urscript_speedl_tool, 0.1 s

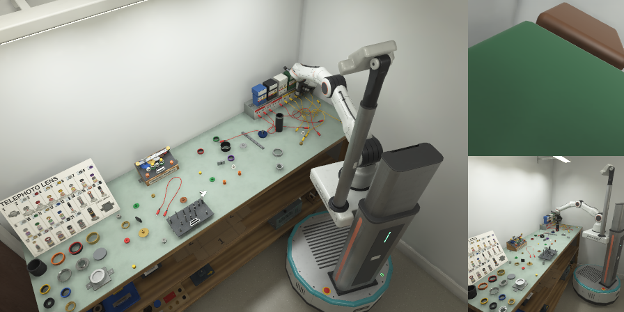R 375 1265 1780, -15 98 11, 80 5 60, 0, tips 21 54 155, 26 83 158, 9 64 89, -15 61 79, -32 59 72. Base. Camera 2110, -5 72 69, 100 7 0

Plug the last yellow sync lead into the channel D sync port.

speedl(in_tool([-0.059, -0.017, -0.112, 0.00, 0.00, 0.00]), a=5)
rq_move(253)
set_thumb([0.000, 0.000, 0.000])
set_index([-0.004, 0.010, 0.001])
set_middle([0.000, 0.000, 0.000])
set_ring([0.000, 0.000, 0.000])
set_little([0.000, 0.000, 0.000])
set_base([0.000, 0.000, 0.00])
